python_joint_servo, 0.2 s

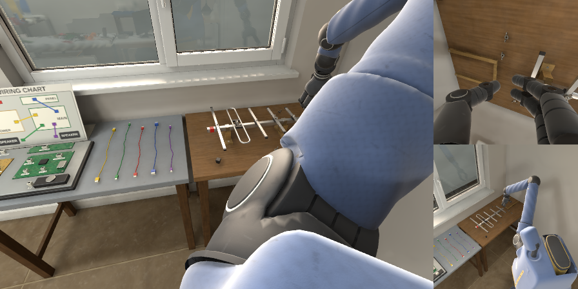R joints 29 137 -84 104 -34 8 31, 75 -1059 172, -2 -37 -93, 71 64 -27, 21, tips 0 -23 176, 15 21 178, -15 21 178. Torso joints 588. Base. Head -63 40. Camera 88 -85 653, 35 -68 -64, -89 -45 0
arm.servo_j([0.515, 2.393, -1.465, 1.809, -0.597, 0.136, 0.537])
arm.gripper.move(0.021)
arm.move_thumb(0.000, -0.023, 0.176)
arm.move_index(0.015, 0.021, 0.178)
arm.move_middle(-0.015, 0.021, 0.178)
torso.move(0.588)
base.move(0.000, 0.000, 0.000)
head.move(-1.099, 0.694)

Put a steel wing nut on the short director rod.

arm.servo_j([0.500, 2.317, -1.515, 1.723, -0.605, 0.198, 0.504])
arm.gripper.move(0.022)
base.move(0.000, 0.000, -0.001)
